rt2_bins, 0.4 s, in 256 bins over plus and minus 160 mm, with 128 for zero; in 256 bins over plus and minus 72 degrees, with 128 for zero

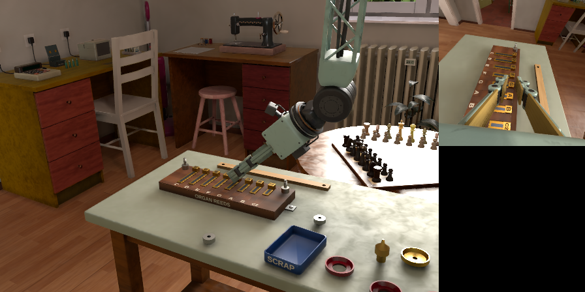R 694 -553 816, 73 1 -68, 1 -100 0, 24. Base. Camera 147 381 1326, 51 -78 -37, -85 -53 -4

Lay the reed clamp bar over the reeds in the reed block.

0 128 127 136 128 128 128 211 128 128 128
